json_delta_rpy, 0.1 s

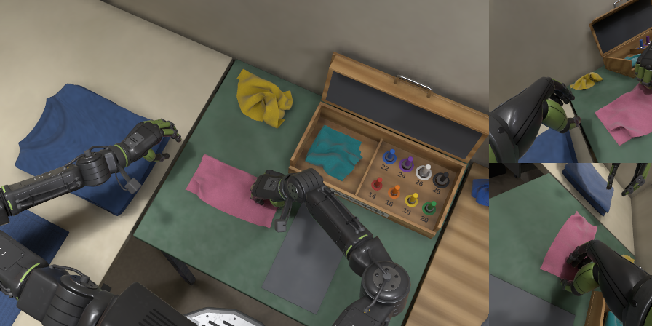R 481 27 870, 1 -13 -99, -3 99 -13, 34, tips 15 22 124, 21 71 126, 4 71 125, -13 72 122, -28 74 110. L 476 302 970, 35 -31 -88, -91 12 -40, 36, tips 15 -21 124, 21 -72 126, 4 -72 125, -12 -73 121, -28 -75 109. Base. Camera 84 -174 2371, 29 19 -94, 45 -89 -4

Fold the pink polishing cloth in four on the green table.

{"right": {"position": {"x": 0.0, "y": 0.0, "z": -2.0}}}
